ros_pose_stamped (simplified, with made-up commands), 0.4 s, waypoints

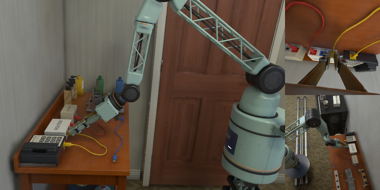R 936 24 54, 77 0 -63, 0 100 0, 14. Camera 716 1161 652, -8 -94 -33, -100 6 8
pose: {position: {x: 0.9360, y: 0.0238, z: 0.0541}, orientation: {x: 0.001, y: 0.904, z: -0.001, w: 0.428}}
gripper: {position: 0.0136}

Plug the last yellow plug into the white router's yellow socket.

pose: {position: {x: 0.9464, y: 0.0236, z: 0.0541}, orientation: {x: 0.001, y: 0.903, z: -0.001, w: 0.429}}
gripper: {position: 0.0000}
